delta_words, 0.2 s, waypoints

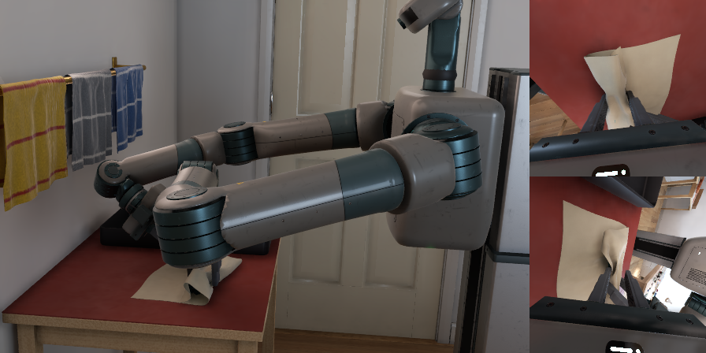R -143 480 1275, 78 58 -24, 58 -81 -6, 33. L -117 518 1224, 2 94 34, -98 -6 20, 44. Base. Camera 539, 1 23 97, 100 -3 0

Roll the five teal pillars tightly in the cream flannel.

R left 16 down 4 near 4 cw 1 tipleft 3 close 3 L right 0 close 1 B500500500
